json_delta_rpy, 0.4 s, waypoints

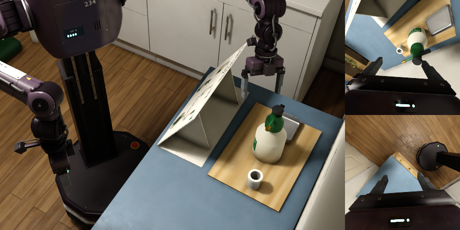R 516 -210 323, 0 0 -100, -99 11 0, 82. L 504 458 319, 34 -18 -92, 16 98 -13, 110. Base. Camera 1304 -226 1487, -56 26 -79, 42 91 -1

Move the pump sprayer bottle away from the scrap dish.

{"right": {"position": {"x": 2.4, "y": -5.5, "z": -7.8}, "rotation": {"roll": 0.0, "pitch": -0.4, "yaw": 2.5}}, "left": {"position": {"x": 7.7, "y": 8.0, "z": -0.2}, "rotation": {"roll": 3.0, "pitch": 3.7, "yaw": -3.8}, "grip": 0.75}, "base": {"forward": 0.0, "left": -0.1, "turn_left": 0.0}}
